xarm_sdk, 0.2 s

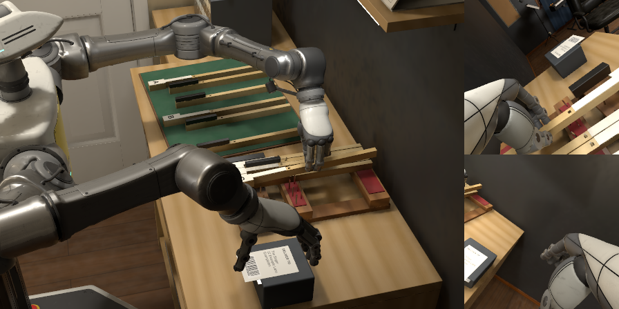R 471 -513 286, 0 0 -100, 100 0 0, 104, tips 9 -10 133, 25 112 135, 7 113 135, -11 113 131. L 686 -93 111, 1 -3 -100, 0 100 -3, 7, tips 16 -38 134, 25 -62 135, 8 -61 135, -11 -47 60. Base. Camera 228 -1284 1152, 17 76 -63, 97 -23 -1
right.set_servo_cartesian([471.3, -513.3, 286.4, -179.8, -0.1, 90.0])
right.set_gripper_position(850)
right.move_thumb(8.8, -10.0, 133.1)
right.move_index(24.9, 112.2, 134.9)
right.move_middle(6.5, 112.7, 135.3)
right.move_ring(-11.4, 113.1, 131.3)
left.set_servo_cartesian([685.6, -92.9, 111.0, -178.3, 0.7, -179.8])
left.set_gripper_position(60)
left.move_thumb(16.4, -37.8, 134.2)
left.move_index(25.0, -61.7, 135.5)
left.move_middle(7.6, -60.9, 135.3)
left.move_ring(-10.9, -47.0, 60.3)
base.move(0.0, 0.0, 0.0)

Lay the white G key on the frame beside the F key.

right.set_servo_cartesian([471.1, -512.6, 286.9, -179.9, -0.1, 90.0])
left.set_servo_cartesian([686.9, -94.4, 109.9, -178.1, 1.2, -179.7])
left.set_gripper_position(0)
left.move_thumb(18.2, -54.3, 128.1)
left.move_index(23.6, -54.1, 132.4)
left.move_middle(6.5, -51.8, 131.4)
left.move_ring(-10.9, -47.2, 60.3)
base.move(-0.1, -0.2, 0.0)
